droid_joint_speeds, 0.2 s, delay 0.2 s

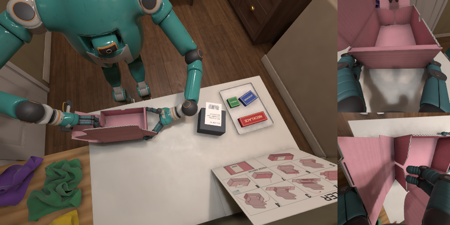R joints 75 68 -54 112 93 -70 -27, 468 -143 79, 4 40 -92, 9 91 40, 49, tips 0 -34 130, 12 32 131, -12 32 131. L joints 46 42 -20 85 107 -74 8, 496 98 31, -5 -90 -43, -98 12 -13, 126, tips 0 79 143, 12 -80 142, -12 -76 145. Torso joints 433. Base. Camera 736 158 751, -35 8 -93, 24 97 0

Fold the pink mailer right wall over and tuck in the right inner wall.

[0.35, -0.49, -0.18, -0.17, -0.20, -0.30, 0.40, 0.63, 0.000, 0.000, 0.000, 0.000, 0.000, 0.000, 0.000, 0.000, 0.000, 0.00, 0.00, 0.00, 0.01, 0.00, 0.00, 0.01, 0.02, 0.000, -0.006, -0.001, 0.000, 0.000, 0.000, 0.000, 0.005, 0.000, 0.000, 0.000, 0.000, 0.00]
